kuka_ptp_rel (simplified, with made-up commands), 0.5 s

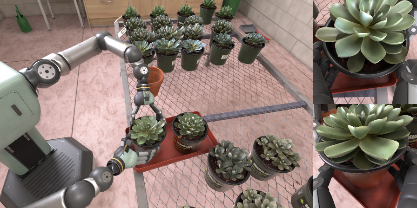R joints 66 3 -57 74 -53 4 144, 566 276 109, 0 93 -37, 100 0 0, 113, tips 0 -67 145, 23 72 146, 0 64 146, -23 55 147. L joints 39 91 -26 114 -55 22 167, 532 358 127, 49 -55 -68, -74 -67 0, 113, tips 0 67 148, 23 -80 143, 0 -64 146, -23 -50 148. Torso joints 378. Camera 816 -37 801, -35 57 -74, 84 55 3

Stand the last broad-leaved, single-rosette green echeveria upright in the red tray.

R: PTP_REL {A1 -0.01, A2 0.03, A3 0.02, A4 -0.04, A5 -0.04, A6 0.06, A7 -0.06}
R: GRIP(126.1)
R: SET_thumb({thumb_x 0.0, thumb_y -12.5, thumb_z -2.0})
R: SET_index({index_x 0.0, index_y 12.4, index_z -5.9})
R: SET_middle({middle_x 0.0, middle_y 13.7, middle_z -0.6})
R: SET_ring({ring_x 0.0, ring_y 23.0, ring_z -1.5})
L: PTP_REL {A1 0.25, A2 -0.47, A3 0.30, A4 -0.13, A5 -0.86, A6 -0.15, A7 -0.20}
L: GRIP(126.1)
L: SET_thumb({thumb_x 0.0, thumb_y 21.0, thumb_z -9.4})
L: SET_index({index_x 0.0, index_y -11.9, index_z -7.6})
L: SET_middle({middle_x 0.0, middle_y -17.8, middle_z -2.8})
L: SET_ring({ring_x 0.0, ring_y -20.6, ring_z -0.9})
